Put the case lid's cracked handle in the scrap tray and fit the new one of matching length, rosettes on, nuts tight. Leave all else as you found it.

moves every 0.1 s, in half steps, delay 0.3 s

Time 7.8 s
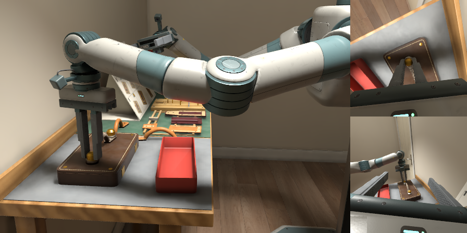C517 R467532547464507407411526536128e557570643 L446589448500600500401500517023e525538419

L504496500500352500500
L504496502500352500500e491516520
L504496502500352500500
L504496502500352500500
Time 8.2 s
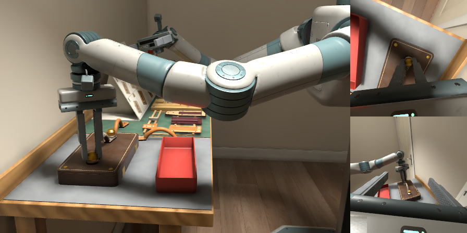C517 R467532547464507407411526536128e557570643 L446589448500600500418500442023e525540419

L504496502500352500500
L504496502500352500500e492518523
L504496502500352500500
L504496502500350500500
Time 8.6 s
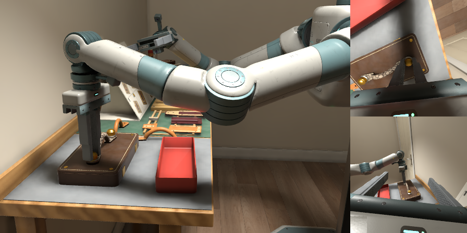C517 R467532546464507407411526536128e557570643 L447589448500600500473500404023e525542421

L504496502500350500500
L503496504500352500500
L503496504500352500500e494520528
L503496504500352500500
